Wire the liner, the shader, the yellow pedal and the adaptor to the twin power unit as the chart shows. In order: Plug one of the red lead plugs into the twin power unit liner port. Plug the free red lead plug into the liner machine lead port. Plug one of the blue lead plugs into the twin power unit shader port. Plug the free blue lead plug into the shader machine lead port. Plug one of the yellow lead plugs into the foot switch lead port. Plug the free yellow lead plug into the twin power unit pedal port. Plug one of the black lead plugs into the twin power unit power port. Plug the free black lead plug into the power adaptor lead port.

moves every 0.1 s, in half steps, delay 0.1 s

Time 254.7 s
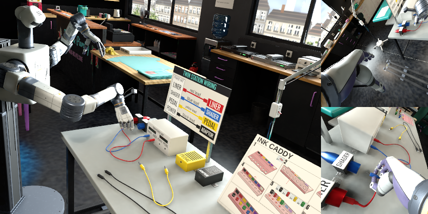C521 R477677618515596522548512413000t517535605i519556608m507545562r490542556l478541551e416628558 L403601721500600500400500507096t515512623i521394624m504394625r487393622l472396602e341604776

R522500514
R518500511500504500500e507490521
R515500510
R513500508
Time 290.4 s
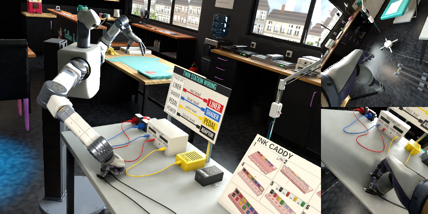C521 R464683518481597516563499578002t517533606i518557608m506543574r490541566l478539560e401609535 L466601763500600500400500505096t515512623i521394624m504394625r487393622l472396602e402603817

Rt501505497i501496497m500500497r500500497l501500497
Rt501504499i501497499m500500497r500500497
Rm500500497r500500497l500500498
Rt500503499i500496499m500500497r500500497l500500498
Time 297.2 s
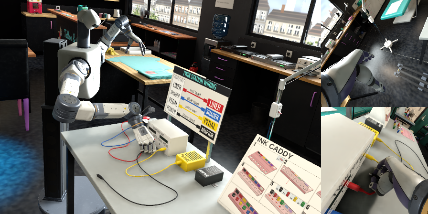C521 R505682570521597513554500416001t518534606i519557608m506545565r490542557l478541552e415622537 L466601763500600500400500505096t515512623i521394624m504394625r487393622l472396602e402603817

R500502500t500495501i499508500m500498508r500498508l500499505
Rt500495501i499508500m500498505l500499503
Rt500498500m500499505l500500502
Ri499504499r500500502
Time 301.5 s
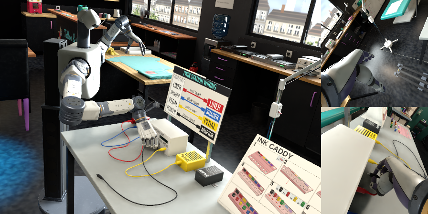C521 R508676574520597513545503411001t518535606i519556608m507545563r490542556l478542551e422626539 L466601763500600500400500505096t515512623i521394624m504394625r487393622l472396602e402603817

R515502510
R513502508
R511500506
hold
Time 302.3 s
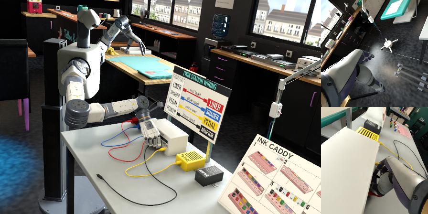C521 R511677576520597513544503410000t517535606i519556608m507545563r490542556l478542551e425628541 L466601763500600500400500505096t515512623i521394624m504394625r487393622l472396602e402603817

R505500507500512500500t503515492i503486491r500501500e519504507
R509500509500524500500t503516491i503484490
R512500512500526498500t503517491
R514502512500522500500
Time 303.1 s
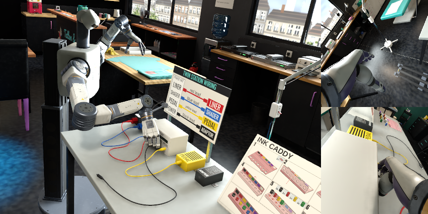C521 R513677577522597508522503402000t514536606i519555608m507545563r490543556l478542551e434633546 L465601762500600500400500505096t515512623i521394624m504394625r487393622l472396602e402604817

R518500515
R516500515
R516500515
R518500515
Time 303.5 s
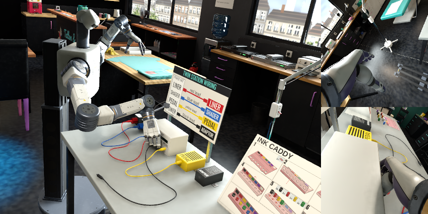C521 R514677577523597507519503402000t512537605i519556608m507545563r490543556l478542551e435633546 L465601762500600500400500505096t515512623i521394624m504394625r487393622l472396602e402604817

hold
Rt507515492
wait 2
R505498505500484500500
R494498497500470500500
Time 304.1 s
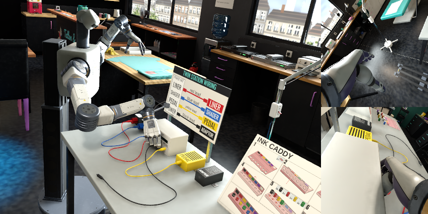C521 R514677577523597509522503403000t511537605i519555608m507545563r490543556l478542551e434633546 L465601762500600500400500505096t515512623i521394624m504394625r487393622l472396602e402604817

R493498495498464502500
R493498495498466502500
R494498497500478502500
hold
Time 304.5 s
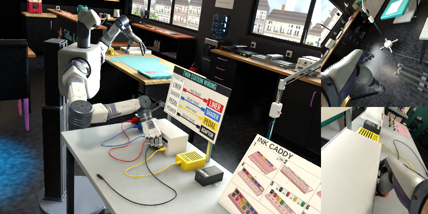C521 R513677577520597513543503410000t515536606i519555608m507545563r490543556l478542551e427629542 L466601763500600500400500505096t515512623i521394624m504394625r487393622l472396602e402604817

hold
hold
Rt503516490i503484489
Rt501509495i501491495
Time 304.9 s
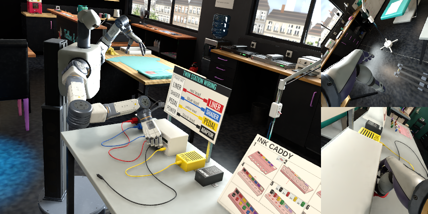C521 R513677577520597513544503410000t516536606i519555608m507545563r490543556l478542551e427629542 L466601763500600500400500505096t515512623i521394624m504394625r487393622l472396602e402604817

R496500497t500500501i500499500
Rt500498500i500502500
R496498497t500496500i500504500
R493486495t501493500i500509499m500499503r500499502l500499501
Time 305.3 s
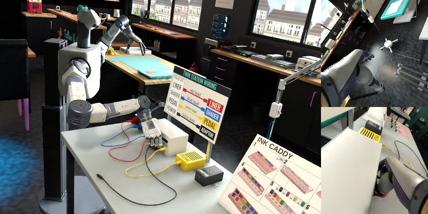C521 R513677577520597513543503410004t515533606i519558608m507545563r490543556l478542551e427628542 L466601763500600500400500505096t515512623i521394624m504394625r487393622l472396602e402604817

R489466492t501493501i499509499m500499507r500500504l500500503
R482454483500494498500t501498500i499505500m500498507r500499504l500499503
R474458470500482500500t501501499m500499507r500498506l501498506
R468474456500470500500t501502499i500499500r500498505
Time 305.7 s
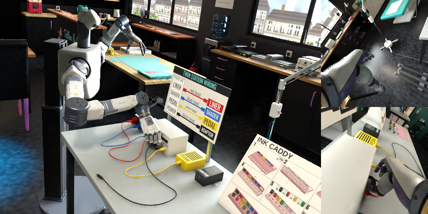C521 R510669573519597514548503412011t516528607i518566608m507543571r490541561l478540555e421623539 L466601763500600500400500505096t515512623i521394624m504394625r487393622l472396602e402604817

R468488448500464500500m500501503r500499504l500500503
R468498446500460500500r500500502l500500502
R470500447502460500500r500500502
R472500449502460500500m500500501
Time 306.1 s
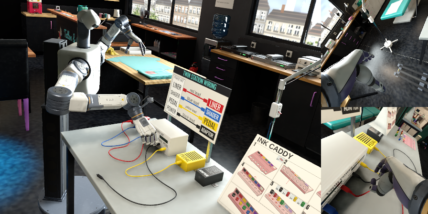C521 R503668563515597519570503428010t517529606i518565608m507544574r490540565l478539559e404610535 L466601763500600500400500505096t515512623i521394624m504394625r487393622l472396602e402604817

R470500449500460498500
R470500449500460498500
R468500446500460500500
R470500447500460500500
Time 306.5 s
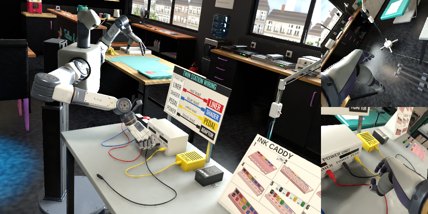C521 R497668554510597522585503448010t517529606i518565608m507544574r490540566l478539559e395600535 L466601763500600500400500505096t515512623i521394624m504394625r487393622l472396602e402604817

R470500447500460500500e468474507
R472498447500460500500
R470500447500460500500
R472502449500460500500
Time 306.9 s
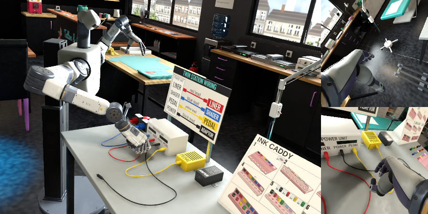C521 R490668542502597524597504477010t517529606i518565608m507544574r490540566l478539559e387594537 L466601763500600500400500505096t515512623i521394624m504394625r487393622l472396602e402604817

R471500451500460500500
R471500451502458500500
R469500451502458500500
R471500451500458498500
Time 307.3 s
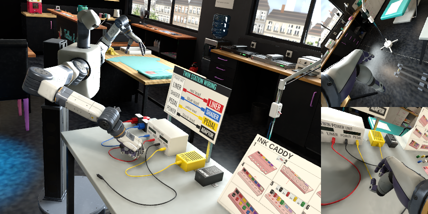C521 R484668532495597525600503505010t517529606i518565608m507544574r490540566l478539559e387597536 L466601763500600500400500505096t515512623i521394624m504394625r487393622l472396602e402604817

R471500451500458498500
R471500451500460500500
R469500451500460502500
R469500451500460502500
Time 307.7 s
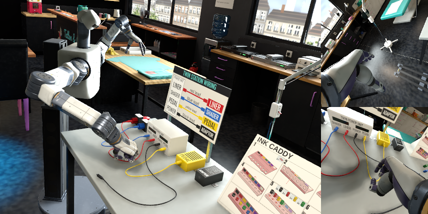C521 R477668521489597523594503533010t517529606i518565608m507544574r490540566l478539559e391601535 L466601763500600500400500505096t515512623i521394624m504394625r487393622l472396602e402604817

R470500449500458500500
R470502449500458500500
R472502449500460502500
R471502451500462502500
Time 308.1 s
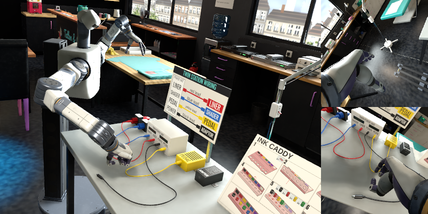C521 R471668511484597519581502558010t517529606i518565608m507544574r490540566l478539559e400607535 L466601763500600500400500505096t515512623i521394624m504394625r487393622l472396602e402604817

R473502455500462502500
R476500460500466500500
R481500467500472502500
R487500478498482502500
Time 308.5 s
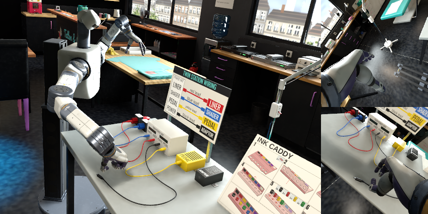C521 R466668502480597515565502576010t517529606i518565608m507544574r490540566l478539559e412613536 L466601763500600500400500505096t515512623i521394624m504394625r487393622l472396602e402604817

R493500491
hold
hold
hold
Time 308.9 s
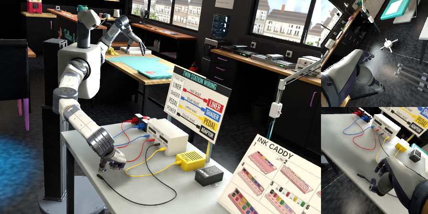C521 R465668501479597513563503578010t517529606i518565608m507544574r490540566l478539559e414613536 L466601763500600500400500505096t515512623i521394624m504394625r487393622l472396602e402604817

R491516509502502500500
R479532519502506498500
R467540527502508498500
R465540527502508498500
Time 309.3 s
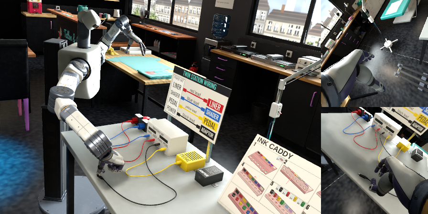C521 R462673504480597515565502576010t517529606i518565608m507544574r490540566l478539559e406611535 L466601763500600500400500505096t515512623i521394624m504394625r487393622l472396602e403604817

R472540522502508498500
R484536514
R493532505
R500528502t500505500i500495500
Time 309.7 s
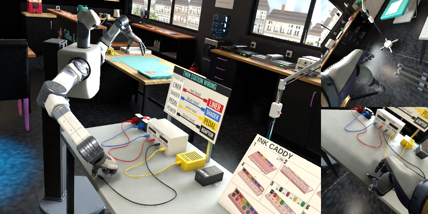C521 R458680508481597516568501574010t517529606i518565608m507544574r490540566l478539559e401609535 L466601763500600500400500505096t515512623i521394624m504394625r487393622l472396602e402604817

R500520500
R500510500i500495500
Ri500495500
Rt500501500i500495500
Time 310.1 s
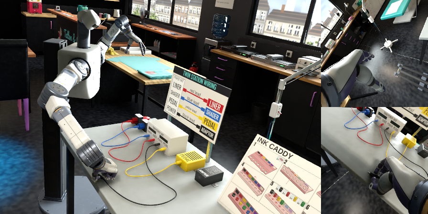C521 R458683508481597517568500574002t517534606i518559608m507544574r490540566l478539559e402610535 L466601763500600500400500505096t515512623i521394624m504394625r487393622l472396602e402604817

Ri500495500
Rt501501498i501498498m500500499r500500499
Rt501505497i501495497m500500497r500500497l501500498
Rt501509495i502493495
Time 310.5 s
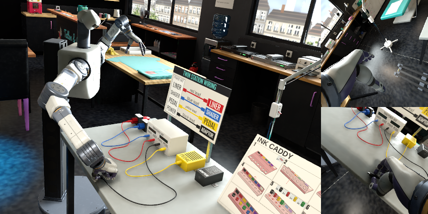C521 R458683508481597517568501574001t518534605i519557607m507544573r490540565l478539559e402610535 L466601763500600500400500505096t515512623i521394624m504394625r487393622l472396602e402604817

Rt501506497i501494497m500500497r500500497l501501497
Rt500504499i500495498m500500497r500500497
Rt500503500i500496499m500500497l501500498
R500492500500504500500m500500497r500500497l500500498
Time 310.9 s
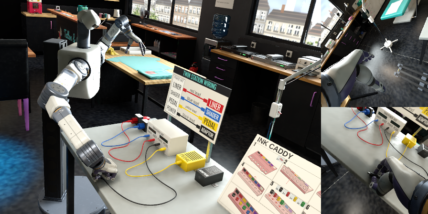C521 R458683508481597517568501574000t518535606i519556608m507544569r490540561l479540556e402610535 L466601763500600500400500505096t515512623i521394624m504394625r487393622l472396602e402604817

R500482500500512500500m500500497l500500498
R506472499500522498500m500500497r500501497l500500498
R520470499502530498500
R537472498503534496500t501504498m500500497r500501498l500501498
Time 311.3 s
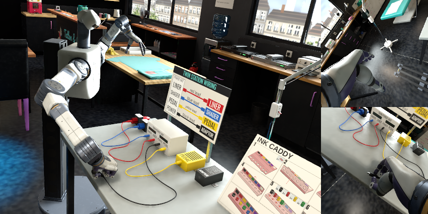C521 R459678508484597519577500564001t517534606i519556608m507544565r490541558l479540553e398606535 L466601763500600500400500505096t515512623i521394624m504394625r487393622l472396602e403604817

R555480497501536496500
R563486496501538496500
R569488497501538496500m500501499r500501499l500501499
R567486497501540496500
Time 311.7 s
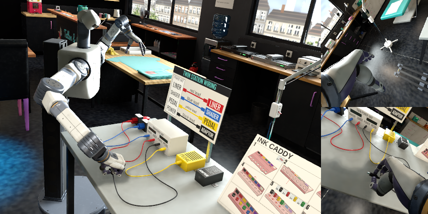C521 R472675507492597523591498541001t518534606i519556608m507544563r490542557l478541552e398606535 L466601763500600500400500505096t515512623i521394624m504394625r487393622l472396602e403604817

R565486496501540496500t500506497i501495497
R565486496501540496500t500507497i501494497r499501499
R567486497501538496500t500505497
R569486499499538496500t501504498i501496498
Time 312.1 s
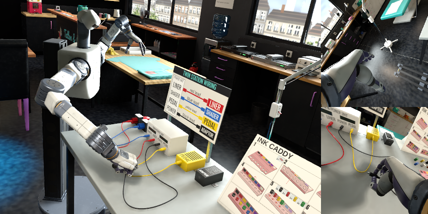C521 R486672506501597525599495515001t517535606i519556608m507545563r490543556l478542551e399607535 L466601763500600500400500505096t515512623i521394624m504394625r487393622l472396602e403604817

R567488499499540496500t501505498i501495497
R565488498499540496500t501506497i501494496
R567490499501540496500t501507497i502493496
R569494499499538496500t501508496i502492496
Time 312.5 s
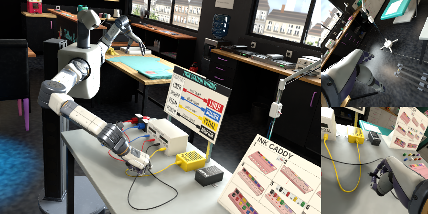C521 R500669506510597524599493487001t518535606i519556607m507545563r490543556l478542551e402608535 L466601763500600500400500505096t515512623i521394624m504394625r487393622l472396602e403604817

R567500499498538498500t501507497i501493497
R567502497496540497500t501508496i500492496
R569502499497540495500t501507497i500493496e536516502
R569502501497540495500t501508496e540510504
